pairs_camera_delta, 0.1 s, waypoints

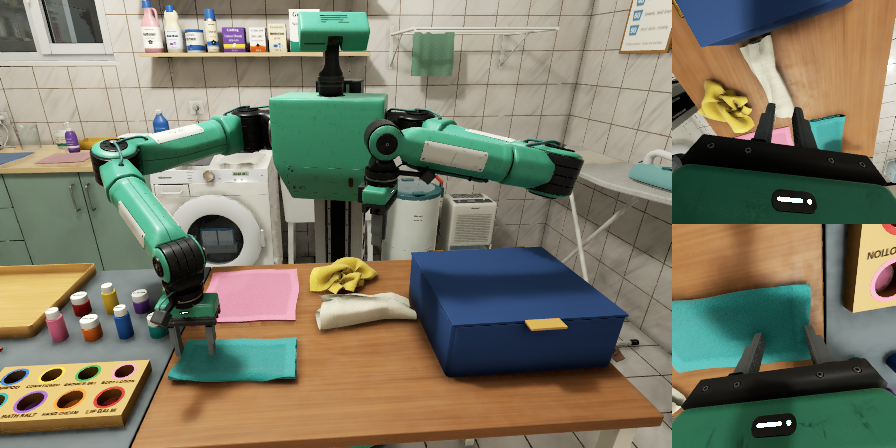R -291 257 818, 0 92 40, -100 3 -6, 56. L 92 27 850, 0 92 40, -36 37 -85, 24. Base. Camera 1391, 0 -92 -39

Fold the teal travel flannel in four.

R: position x=+2 y=+17 z=+7 rotation rx=-0.2 ry=-0.3 rz=+0.0 | L: position x=+0 y=+0 z=+0 rotation rx=+0.3 ry=-0.2 rz=-0.3 | base forward=+0 left=+0 turn_left=+0.0
